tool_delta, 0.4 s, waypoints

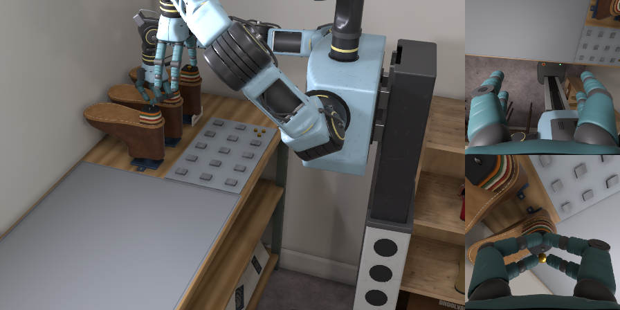R -211 881 1665, 0 100 0, 65 0 -76, 0, tips 19 -7 109, 19 8 108, -19 13 110, -19 -13 109. L -113 604 1292, 0 100 0, 26 0 97, 112, tips 19 66 131, 19 -66 131, -19 -66 131, -19 66 131. Base. Camera 1088, 1 54 84, 100 -2 0

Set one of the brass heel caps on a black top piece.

R501501518t500500500i500500500m500498499r500501500 L500500500 B500500500
